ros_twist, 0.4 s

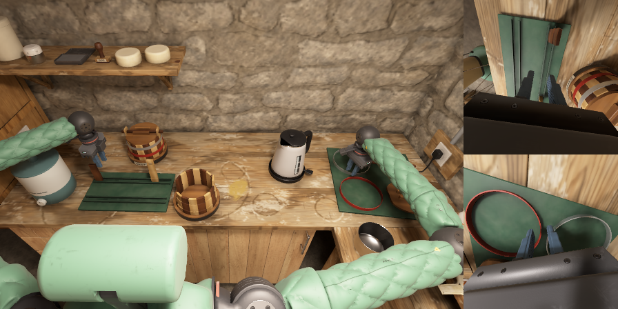R 681 -774 982, 0 0 -100, 95 31 0, 26. L 709 344 1077, 0 0 -100, 98 -19 0, 28. Base. Camera -91 -176 1873, 71 -4 -70, -5 -100 0

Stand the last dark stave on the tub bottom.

right_twist: {linear: {x: 0.000, y: 0.000, z: 0.000}, angular: {x: 0.00, y: 0.00, z: 0.00}}
right_gripper: {position: 0.026}
left_twist: {linear: {x: 0.070, y: 0.153, z: -0.022}, angular: {x: -0.02, y: 0.01, z: 0.23}}
left_gripper: {position: 0.028}
cmd_vel: {linear: {x: 0.000, y: 0.000}, angular: {z: 0.000}}
